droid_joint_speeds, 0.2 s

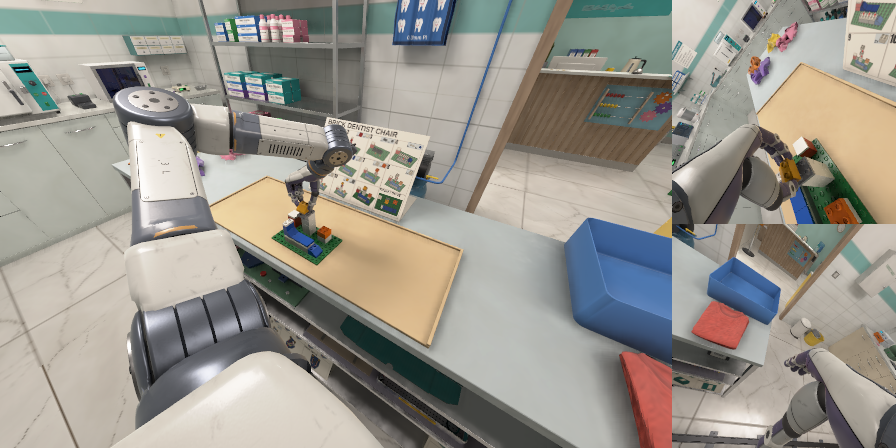R joints -50 79 98 115 94 -100 15, 351 -486 308, 0 0 -100, 100 0 0, 96, tips 15 -12 123, 21 106 124, 4 106 125, -13 107 122, -28 104 102. L joints -15 110 5 105 78 -101 119, 384 574 131, -14 -3 -99, 24 -97 0, 26, tips 15 -26 124, 24 -66 125, 6 -66 126, -10 -43 56, -22 -41 51. Torso joints 655. Base. Head 52 39. Camera 103 67 518, 48 61 -63, 78 -62 0

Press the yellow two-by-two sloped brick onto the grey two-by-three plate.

[0.00, 0.00, 0.00, 0.00, 0.00, 0.00, 0.01, 0.00, 0.000, 0.000, 0.000, 0.000, 0.000, 0.000, 0.000, 0.000, 0.000, 0.000, 0.000, 0.000, 0.000, 0.000, 0.000, 0.00, -0.01, -0.01, -0.01, -0.01, 0.01, -0.01, 0.89, 0.000, 0.000, 0.000, 0.000, 0.000, 0.000, 0.000, 0.000, 0.000, 0.000, 0.000, 0.000, 0.000, 0.000, 0.000, 0.000, 0.000, 0.000, 0.00, 0.00, 0.00]
